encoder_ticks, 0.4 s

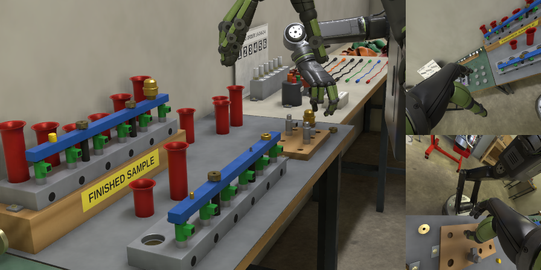R joints 92 94 -97 105 120 -105 -120, 243 -435 101, 0 1 -100, -70 71 1, 39, tips 14 20 125, 24 73 125, 6 74 126, -10 41 66, -22 39 59. L joints 124 86 -59 118 104 -114 35, 280 381 396, 0 0 -100, -100 0 0, 96, tips 15 12 123, 21 -106 124, 4 -106 125, -13 -107 122, -28 -104 102. Torso joints 415. Base. Camera 197 1100 519, 24 -92 -30, -97 -24 -4
3096,3121,943,3246,3418,852,677,39,14,20,125,24,73,125,6,74,126,-10,41,66,-22,39,59,3456,3022,1373,3391,3226,749,2450,96,15,12,123,21,-106,124,4,-106,125,-13,-107,122,-28,-104,102,415,0,0,2048

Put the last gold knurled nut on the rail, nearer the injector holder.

3130,3153,851,3094,3300,786,415,39,15,20,125,24,74,125,6,74,125,-10,41,66,-21,39,59,3466,3021,1364,3390,3226,749,2450,96,15,12,123,21,-106,124,4,-106,125,-13,-107,122,-28,-104,102,415,0,0,2048
